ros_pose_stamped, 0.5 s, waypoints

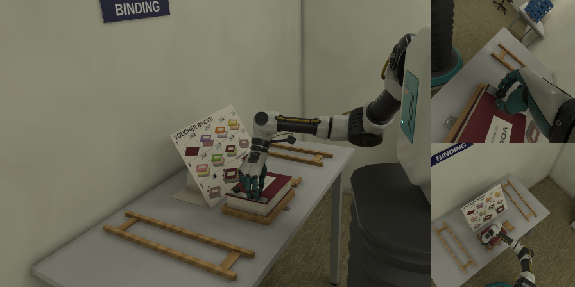R 401 -409 95, 0 -1 -100, 34 94 -1, 26, tips 15 26 124, 24 67 125, 6 67 125, -10 40 66, -21 39 59. Base. Camera 235 659 696, 25 -90 -36, -97 -23 -9
pose: {position: {x: 0.4010, y: -0.4086, z: 0.0946}, orientation: {x: 0.172, y: 0.985, z: -0.003, w: 0.001}}
gripper: {position: 0.0258}
thumb: {thumb_x: 0.0148, thumb_y: 0.0263, thumb_z: 0.1238}
index: {index_x: 0.0243, index_y: 0.0668, index_z: 0.1254}
middle: {middle_x: 0.0063, middle_y: 0.0674, middle_z: 0.1250}
ring: {ring_x: -0.0102, ring_y: 0.0400, ring_z: 0.0657}
little: {little_x: -0.0211, little_y: 0.0393, little_z: 0.0592}
base: {forward: 0.0000, left: 0.0000, turn_left: 0.000}

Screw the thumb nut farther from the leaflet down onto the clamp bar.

pose: {position: {x: 0.4010, y: -0.4076, z: 0.0951}, orientation: {x: 0.117, y: 0.993, z: 0.001, w: -0.002}}
gripper: {position: 0.0202}
thumb: {thumb_x: 0.0154, thumb_y: 0.0310, thumb_z: 0.1234}
index: {index_x: 0.0238, index_y: 0.0635, index_z: 0.1250}
middle: {middle_x: 0.0063, middle_y: 0.0624, middle_z: 0.1247}
ring: {ring_x: -0.0102, ring_y: 0.0400, ring_z: 0.0658}
little: {little_x: -0.0208, little_y: 0.0393, little_z: 0.0592}
base: {forward: 0.0001, left: -0.0001, turn_left: 0.000}
